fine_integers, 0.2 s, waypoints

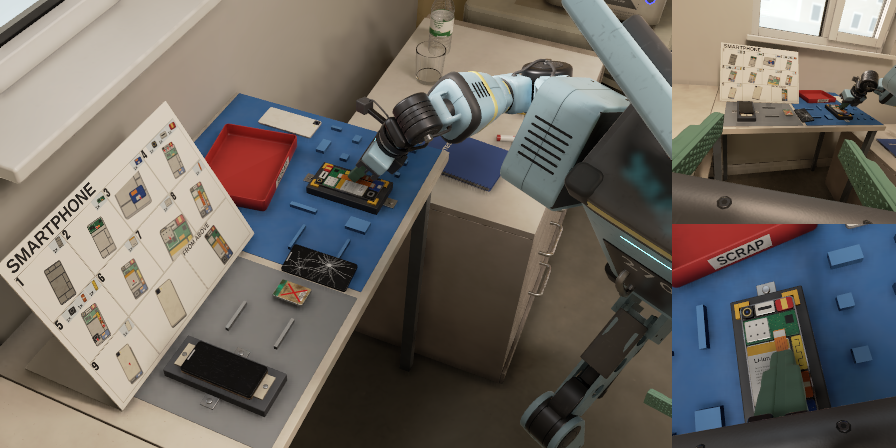R 200 -619 41, 24 -50 -83, -91 -42 -1, 0. L 411 108 252, 17 -98 -7, -98 -16 -9, 110. Base. Camera 986 257 1081, -45 -54 -71, -76 65 -1
19983,-61888,4055,23087,-14804,7134,0,41064,10803,25231,13487,-12464,13613,11000,0,0,0

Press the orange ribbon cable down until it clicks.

19980,-61753,2102,23217,-14733,6991,0,41132,10691,25230,13497,-12470,13602,11000,13,8,5
